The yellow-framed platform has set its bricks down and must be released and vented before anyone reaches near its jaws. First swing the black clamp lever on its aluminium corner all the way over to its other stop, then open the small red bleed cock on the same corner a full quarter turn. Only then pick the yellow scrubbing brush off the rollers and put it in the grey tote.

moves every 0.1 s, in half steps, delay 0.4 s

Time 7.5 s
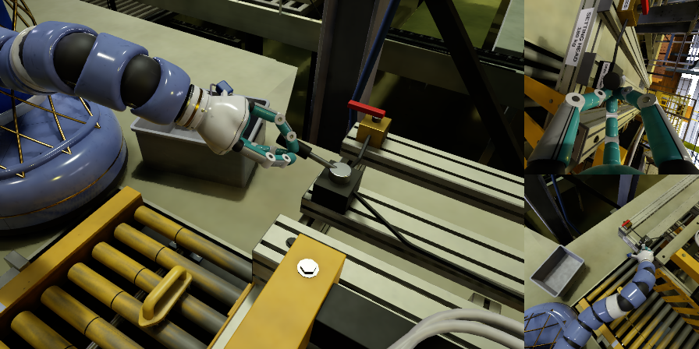C544 R513598371585552503547426452003t500491646i508505647m492505647e405584410

Ri498511501
Ri497510501
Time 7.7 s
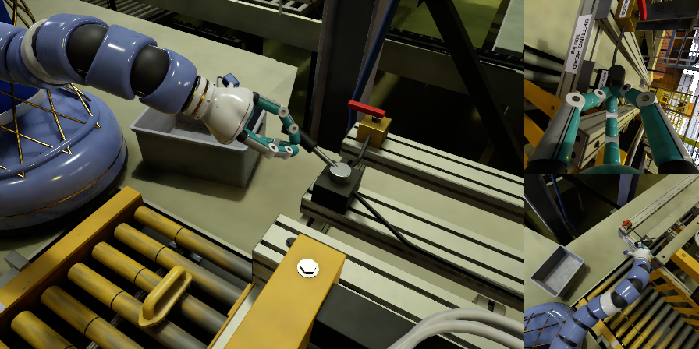C544 R514598376585553500546426450004t500490647i510501647m492505647e406584416

R503498505501502498500i498502500
Ri500496500
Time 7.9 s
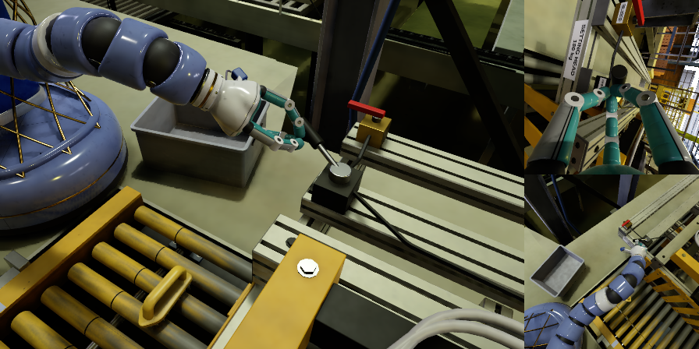C544 R517598380585552497543426449004t500490647i510500646m492505647e408584421

R499498502
hold
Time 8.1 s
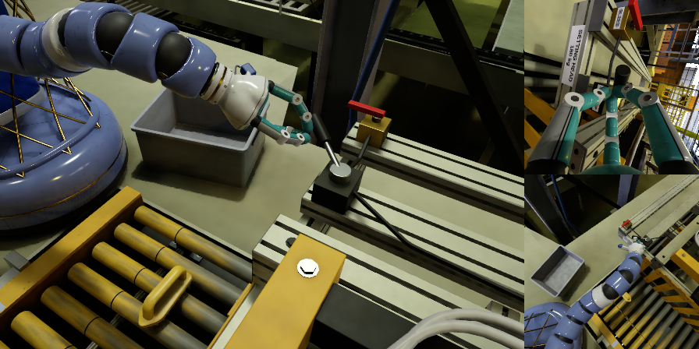C544 R520598383585553495543426448005t500490647i510506646m492505647e409583424

hold
R488492507500502500500i500499500
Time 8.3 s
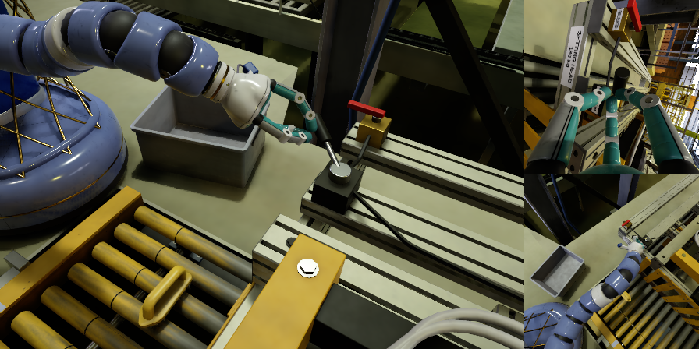C544 R520598384585552495542426448006t500490647i508510647m492505647e409583424

R467482516
R452474538500504500500
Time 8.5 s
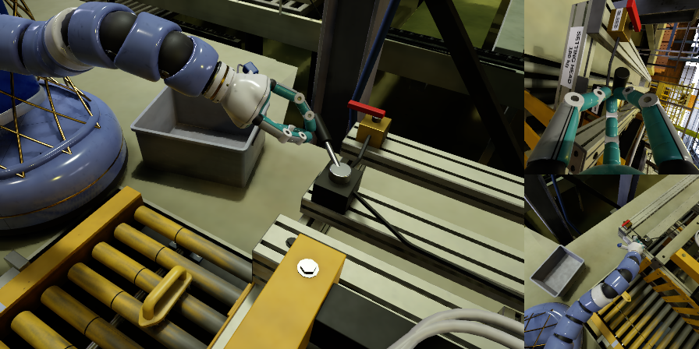C544 R520598384585552495542426447004t500490646i508506647m492505647e409583425

R449468565498506499500
R471474589499508502500
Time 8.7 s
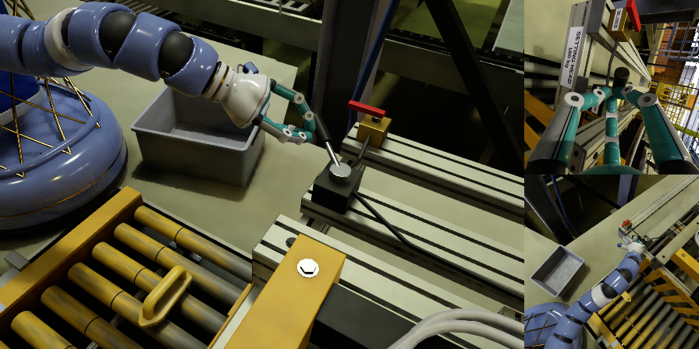C544 R520598384585552495542426447004t500490646i508506647m492505647e409583425

R507486608499510502500
R543498612500510500500
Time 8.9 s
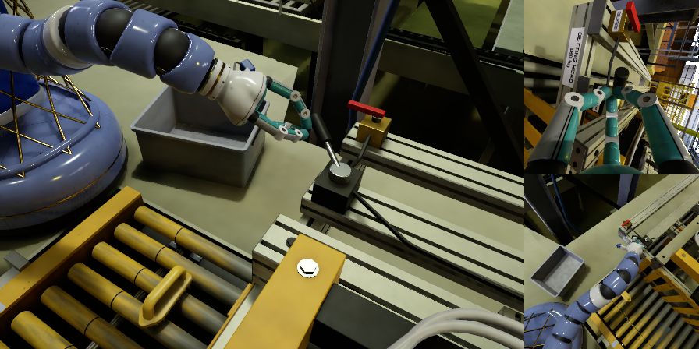C544 R517596386585552494541426447004t500490646i509505647m492505647e407583428

R571510611500510500500
R588520587498510499500
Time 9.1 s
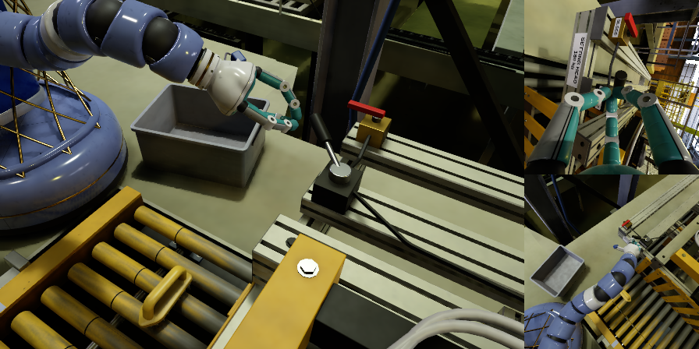C544 R514595390585552493541426446004t500490646i509505647m492505647e406583432

R599526553499510498500
R598534521500508500500
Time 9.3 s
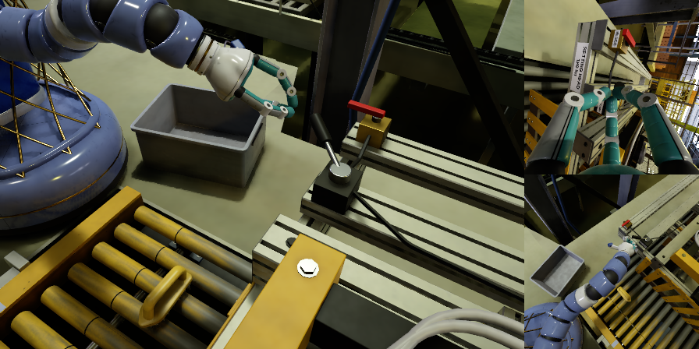C544 R514594397585552490539426445004t500490646i509505647m492505647e405583440

R588534496501506498500
R566522485501504498500
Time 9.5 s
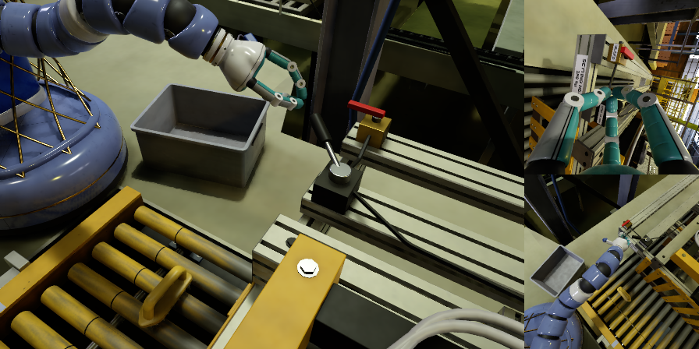C544 R520595406584553488538426444004t500490646i509505647m492505647e407582446

R537516487
hold
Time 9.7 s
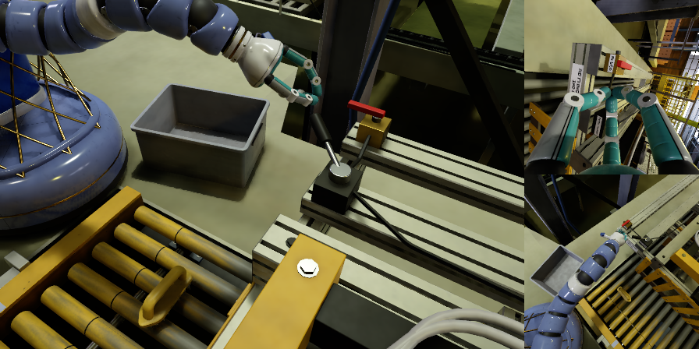C544 R528597410584552485537426444004t500490646i509505647m492505647e410581448

hold
R501496496
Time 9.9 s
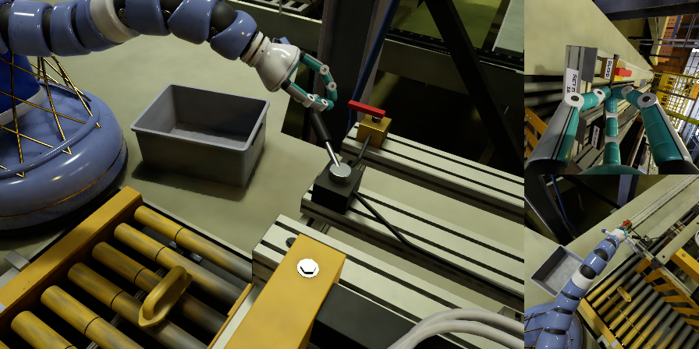C544 R535600410584553484536426443004t500490646i509505647m492505647e415581444

hold
hold
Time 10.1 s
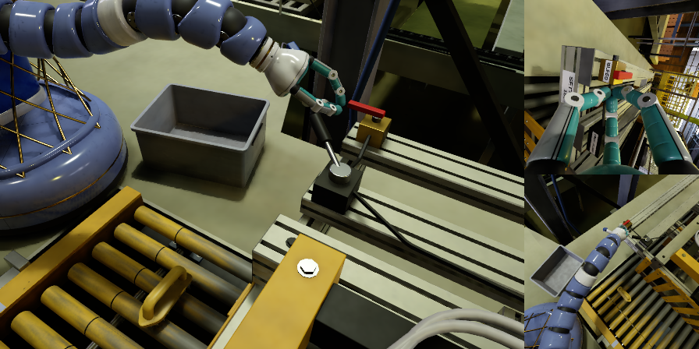C544 R538602409583553484535426443004t500490646i509505647m492505647e418581441

hold
hold
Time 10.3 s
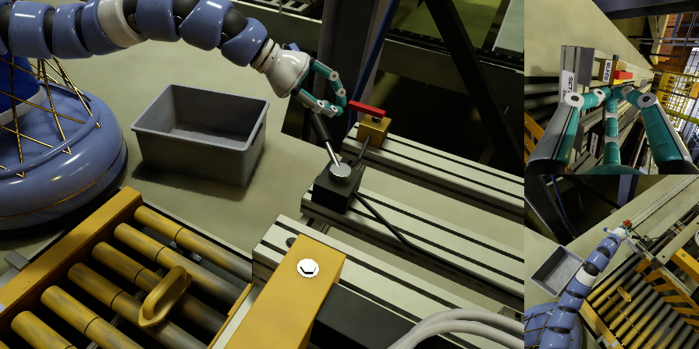C544 R538602409584552484535426442004t500490646i509505647m492505647e418581441

R502496501
hold
hold
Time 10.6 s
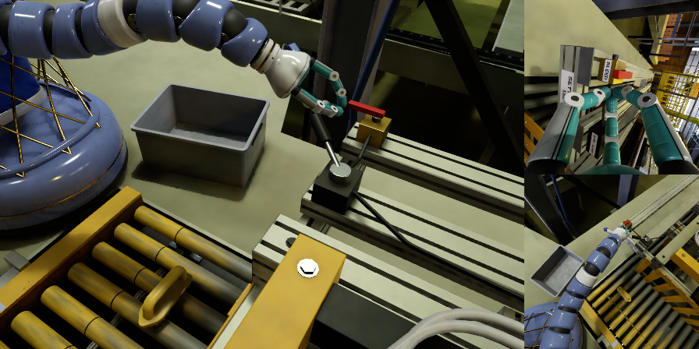C544 R538602408584552484535426442004t500490646i509505647m492505647e418581440

hold
R502498501
R514500496
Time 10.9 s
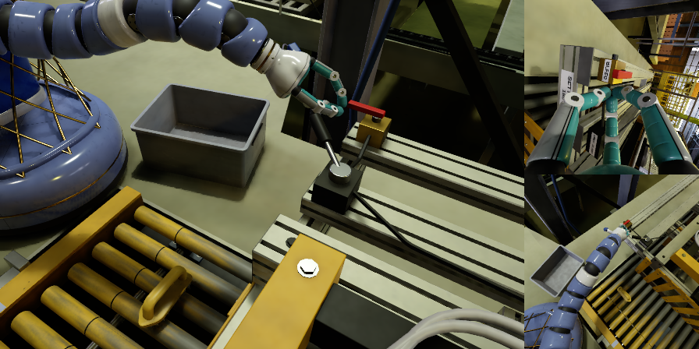C544 R538601408584552484535426442004t500490646i509505647m492505647e418581440

R528502489
R541506487
R544508492
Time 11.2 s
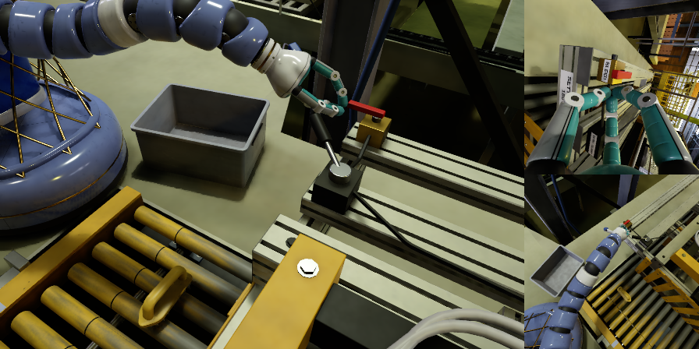C544 R538601408584552484535426442004t500490646i509505647m492505647e418581440

R534510512
R525504530
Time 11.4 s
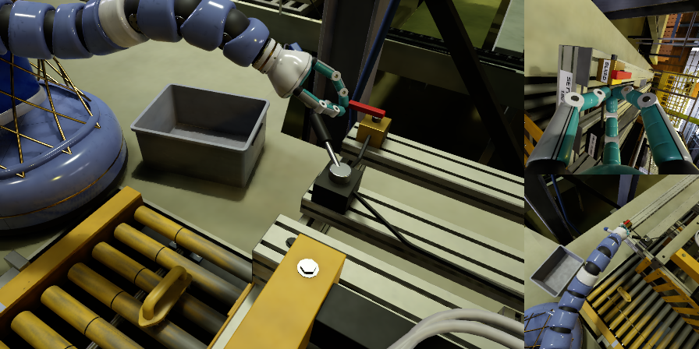C544 R539601408584552484535426443004t500490646i509505647m492505647e418580440

R521500543
R521500550
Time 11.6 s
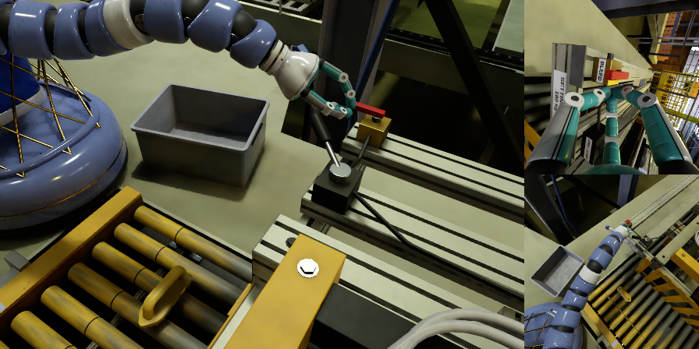C544 R543602406584552483534426443004t500490646i509505647m492505647e421579437

R529500552i506498502
R537502548t500499501i512496504
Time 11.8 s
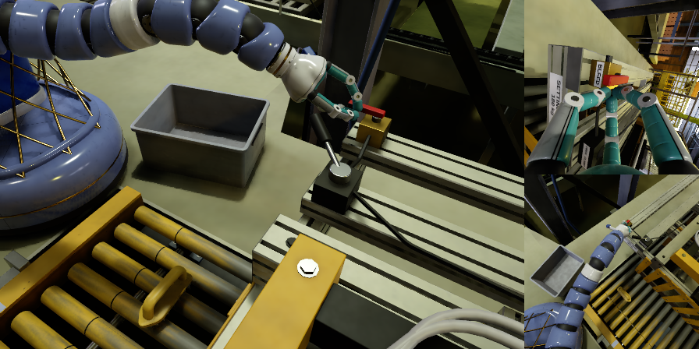C544 R546602407584552483535426443004t500490646i509505647m492505647e423578434

R543502541i518493505
R545502531i523494506
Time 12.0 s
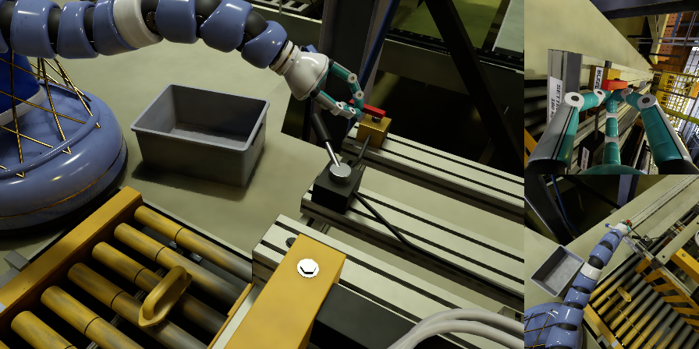C544 R547602409584552483535426443003t500490646i504506645m491505647e424578435

R544502521t500501500i526496506
R538500513i523504506
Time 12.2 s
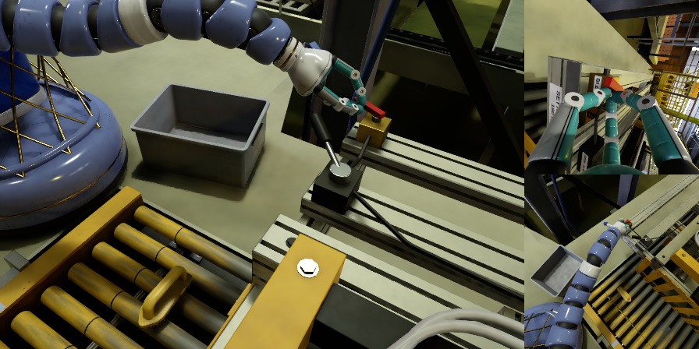C544 R549602413584552483535426443003t500490646i502507644m490505647e425577436

R532500505t500501499i512514506
R527500501i493514501
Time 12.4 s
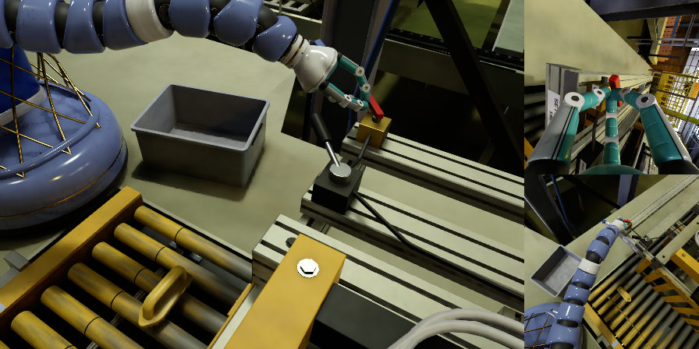C544 R552602416584552483534426443003t500489647i507501645m491505647e427576437

Ri483504497m499507503
Ri484497495m497510504
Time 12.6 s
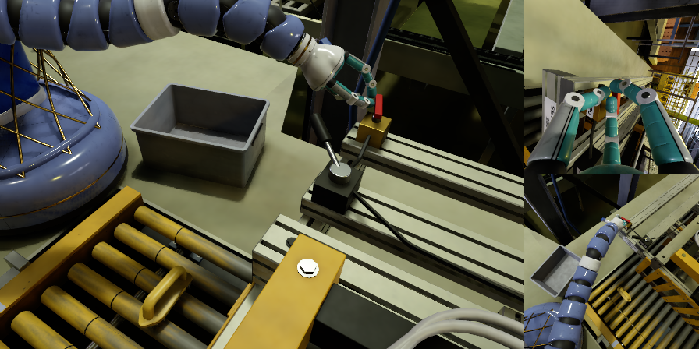C544 R556602418584552483535426443011t500490647i520495648m491505647e430574436

Ri487494495m497514505
R504498499501500498500i484491492m496518506
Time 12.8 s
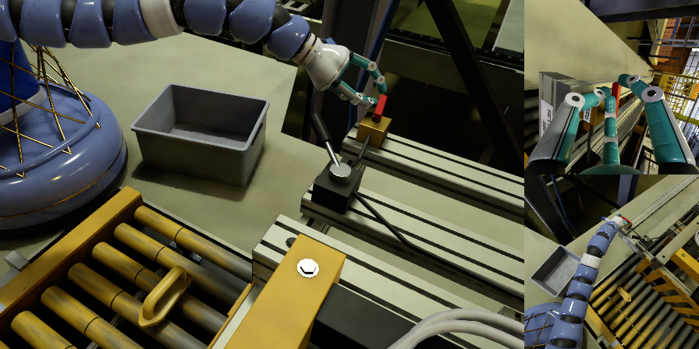C544 R558603418584552483535426443015t500490647i528506652m492502645e432572435

Ri481489489m496522505
Rm495523505
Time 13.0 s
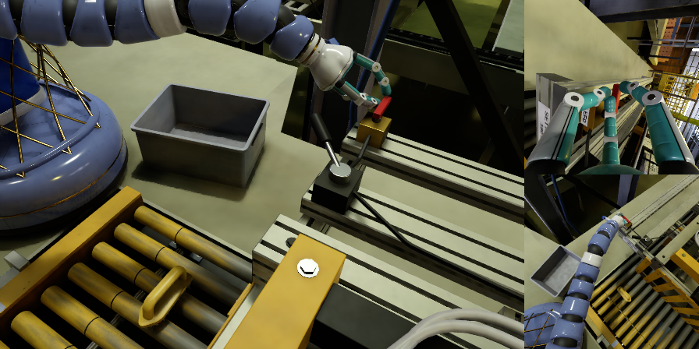C544 R559603418584552483535426443009t500489647i517510650m493501645e434571434

R505502495m494524505
Rm493524505
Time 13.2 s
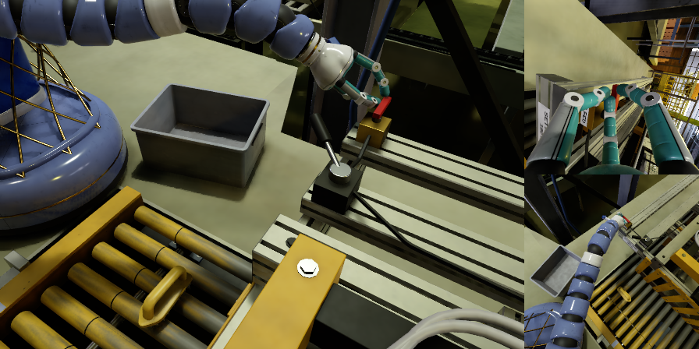C544 R559603418584552484535426442008t500489647i514509649m492501646e434571434

Rm492525505
Re507504496
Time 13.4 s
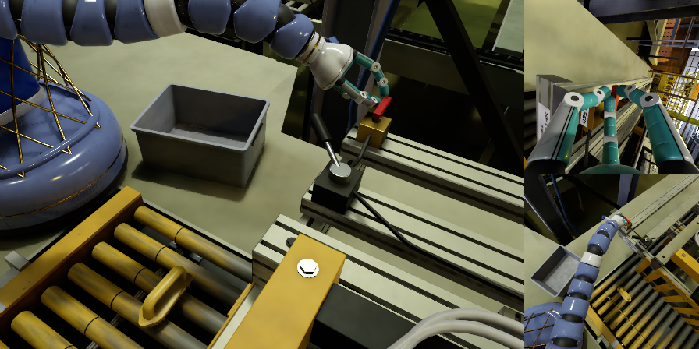C544 R559602418584552484535426442007t500489647i512508649m491501646e434571434

Re509510498
hold
Re509512498
hold
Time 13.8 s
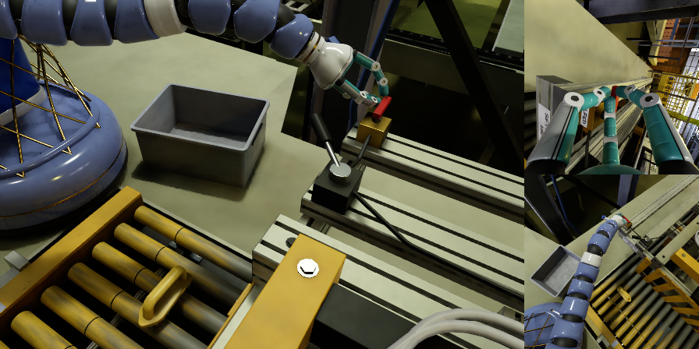C544 R559602419584552484534426442007t500490647i512509648m490502646e434571434

Re509512498
R495502495i490493495m501502501
